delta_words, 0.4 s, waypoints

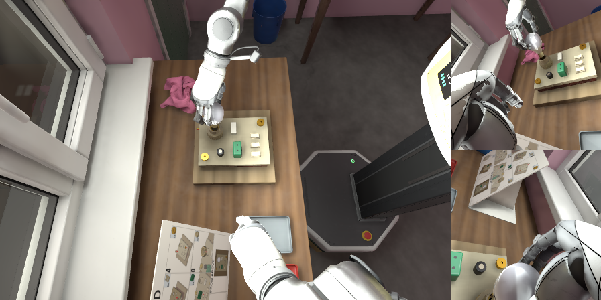R -54 665 387, -1 100 0, -50 0 -87, 52, tips 13 16 134, 26 84 135, 7 83 135, -11 47 60. L 45 583 21, 0 100 0, 50 0 -86, 74, tips 9 10 133, 16 -112 134, 6 -47 80, -11 -43 71. Base. Camera 871, -3 93 37, 100 3 0

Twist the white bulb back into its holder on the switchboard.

R left 2 down 1 close 15t500519497i499490498m500491498r500499500 L away 1 tipaway 0 close 1t500500500i500500500m500501500r500500500 B500500500
